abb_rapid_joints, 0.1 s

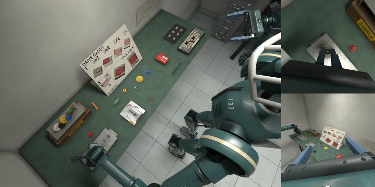R joints 8 44 67 144 -68 90 -13, 283 -300 460, 77 61 -18, 63 -72 28, 110. L joints 29 61 -24 74 -132 68 39, 515 582 83, 36 27 -89, 62 -79 1, 19. Torso joints 433. Base. Camera 267 402 961, 26 -31 -91, -79 -62 -2
T_ROB_R: MoveAbsJ [7.8,43.8,67.0,143.6,-68.5,90.1,-12.8], vmax, fine, tool0;
T_ROB_R: g_MoveTo 110.0;
T_ROB_L: MoveAbsJ [28.6,60.7,-24.3,74.3,-132.5,68.4,39.0], vmax, fine, tool0;
T_ROB_L: g_MoveTo 18.7;
Set_torso [433.1];
Set_base [0.0,0.0,0.0];

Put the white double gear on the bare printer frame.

T_ROB_L: MoveAbsJ [28.2,60.8,-24.3,72.9,-131.5,66.7,36.5], vmax, fine, tool0;
T_ROB_L: g_MoveTo 8.7;
